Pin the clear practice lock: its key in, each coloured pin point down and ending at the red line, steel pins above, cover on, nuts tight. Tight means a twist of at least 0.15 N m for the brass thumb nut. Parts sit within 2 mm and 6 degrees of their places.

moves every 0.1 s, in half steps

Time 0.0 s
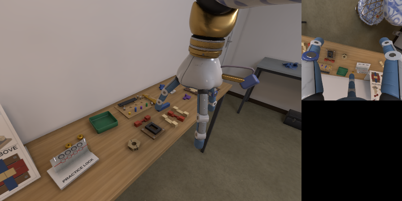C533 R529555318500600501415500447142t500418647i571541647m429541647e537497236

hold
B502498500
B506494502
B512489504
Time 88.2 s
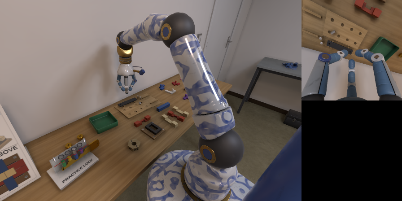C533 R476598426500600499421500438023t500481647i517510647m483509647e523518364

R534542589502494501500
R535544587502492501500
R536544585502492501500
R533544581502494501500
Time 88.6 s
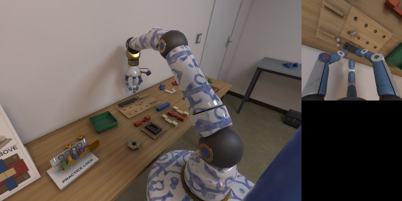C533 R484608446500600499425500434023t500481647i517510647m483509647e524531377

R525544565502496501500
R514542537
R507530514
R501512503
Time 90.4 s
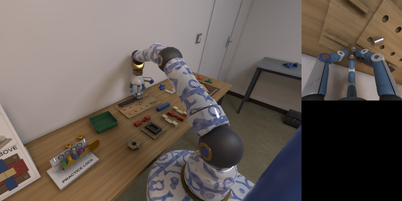C533 R488625456500600500427500432023t500481647i517510647m483509647e524544386

hold
hold
hold
Rt500503500i497499500m503499500
Rt500505500i496497500m505498500
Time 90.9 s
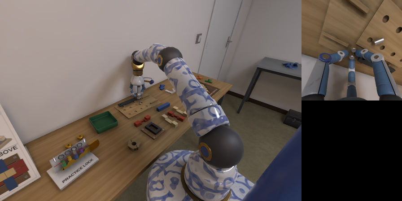C533 R488626456500600500427500432020t500482647i516509647m484509647e524544386

Rt500505500i495497500m505497500
Rt500505500i495497500m505497500
Rt500505500i495497500m505497500
Rt500505500i495497500m505497500
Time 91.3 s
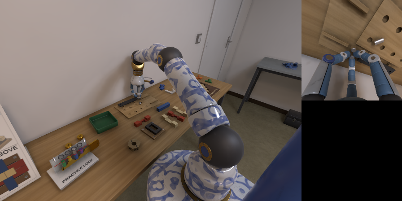C533 R488626456500600500427500432009t500488647i511506648m489506648e524544386

Rt500502499i496498498m504498498
Rt500505496i492495494m508495494
Rt500509494i488493491m513493491
Ri487493492m513493492
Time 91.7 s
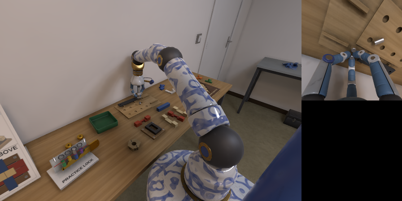C533 R488626456500600500427500432007t500488646i510505646m490506646e524544386

R500494500i488494493
R500476500m512493493
R498454495
R489444475
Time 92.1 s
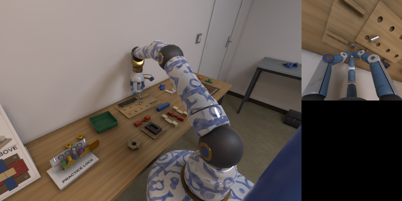C533 R487619455500600500427500432007t500488646i510505646m490506646e524542385

R479446451
R470454427
R465462413
R462466407
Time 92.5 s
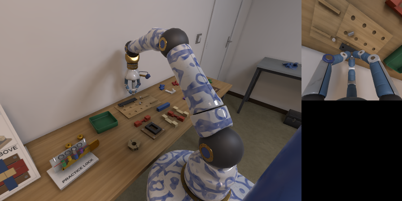C533 R480609438500600500427500432007t500488646i510505646m490506646e524527374

R462468407
R462472405
R461474404
R461476405
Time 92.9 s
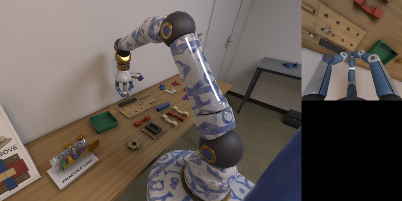C533 R472603417500600500427500432007t500488646i510505646m490506646e523515361

R461480405
R461482405
R461484405
R461484405
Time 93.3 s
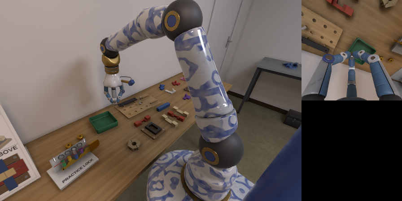C533 R463600395500600500427500432007t500488646i510505646m490506646e523509349

R461484405
R461486404
R459488404
R459490404501500498500
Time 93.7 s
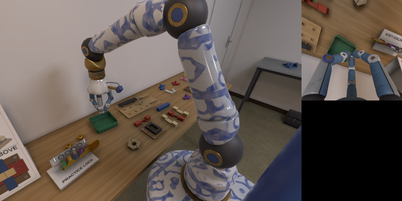C533 R454597374500600500427500432007t500488646i510505646m490506646e522505341

R461490405
R461494404
R459498404
R459500404
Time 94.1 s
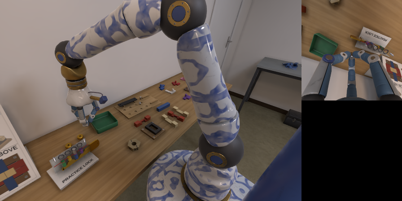C533 R446596352500600501427501432007t500488646i510505646m490506646e520505334

R461502405
R462504407
R463508412e473508472
R473516439
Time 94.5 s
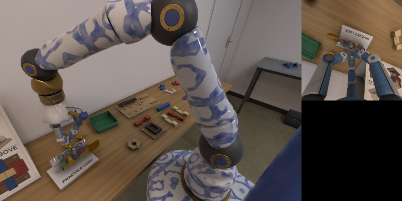C533 R438597332500600501427501432007t500488646i510505646m490506646e514506328

R487524467
R496518489
hold
hold
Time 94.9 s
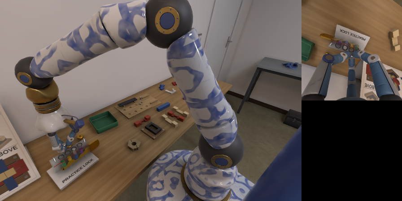C533 R437600330500600500427500432007t500488646i510505646m490506646e512507327

hold
hold
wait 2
R500510500
R500520500
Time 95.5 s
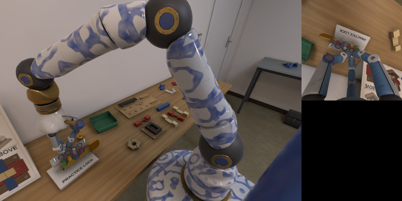C533 R437602330500600500427500432007t500488646i510505646m490506646e511508327

R502524501
R502520501
R502518501
R500516500
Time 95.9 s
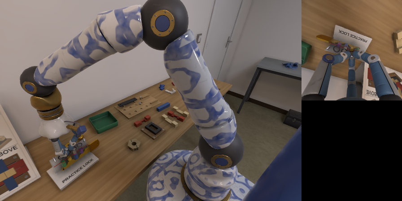C533 R437607330500600500427500432007t500488646i510505646m490506646e510509328

hold
hold
hold
Rt500504498i494497497m506496496
Rt500499500i499500500m501500500
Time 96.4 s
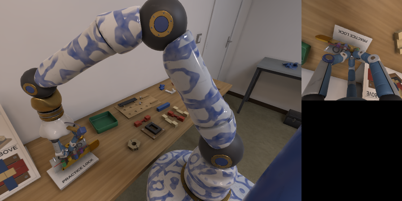C533 R437607330500600500427500432008t500488646i510505646m490506646e509509328

Ri501500500m499500500
Rt500499500i501501500m499501500
Rt500498500i502501500m498501500
Rt500497500m498501500
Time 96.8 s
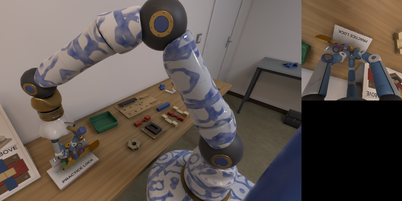C533 R437607330500600500427500432012t500485646i512507647m488507647e509509328

Rt500495500i504503500m495503500
Ri504503500
hold
hold
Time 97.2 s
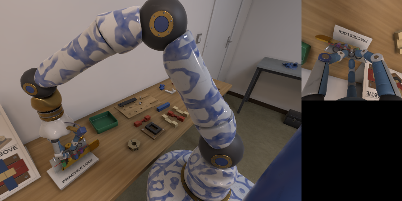C533 R437607330500600500427500432022t500481646i516509647m483509647e509509328

R500488500
R500466500
R505456518
R514460551
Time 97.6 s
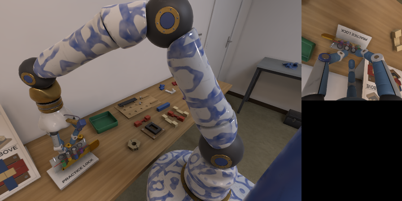C533 R437600333500600500427500432022t500481646i516510647m483510647e512507328

R520472580
R522482594
R527490599
R529494599
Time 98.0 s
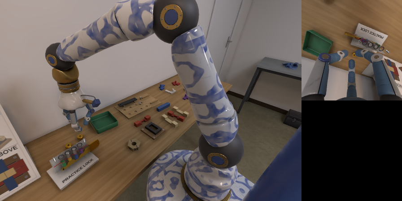C533 R443597354500600500427500432022t500481646i516510647m483510647e516506333

R531498600500500500500
R533500599
R537504596
R539506596
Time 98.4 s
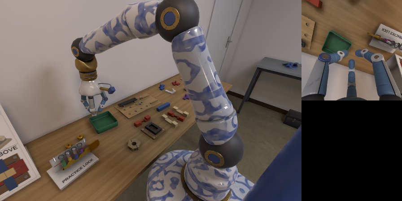C533 R450597375500600500427500432022t500481646i516510647m483510647e518507341

R539508596
R542508595
R543510593
R545512594
